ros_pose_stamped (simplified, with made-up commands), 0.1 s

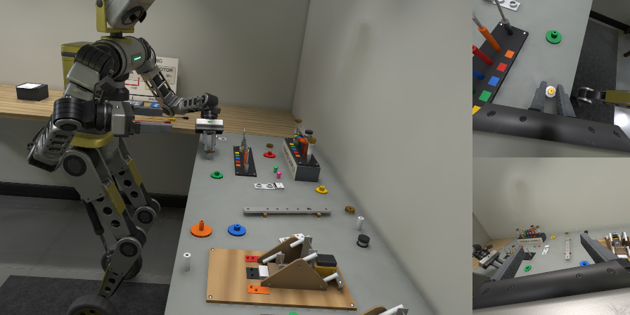R 305 -447 283, 92 40 -7, 39 -92 -4, 110. L 395 12 43, 12 -63 -76, -98 -19 0, 20. Base. Camera 487 -1275 535, 1 93 -37, 99 3 10
right_pose: {position: {x: 0.3055, y: -0.4471, z: 0.2830}, orientation: {x: -0.719, y: -0.135, z: -0.665, w: 0.151}}
right_gripper: {position: 0.1100}
left_pose: {position: {x: 0.3950, y: 0.0123, z: 0.0435}, orientation: {x: 0.726, y: -0.596, z: 0.265, w: 0.218}}
left_gripper: {position: 0.0197}
base: {forward: 0.0000, left: 0.0000, turn_left: 0.000}

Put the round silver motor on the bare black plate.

left_pose: {position: {x: 0.3950, y: 0.0123, z: 0.0425}, orientation: {x: 0.726, y: -0.596, z: 0.264, w: 0.218}}
left_gripper: {position: 0.0000}
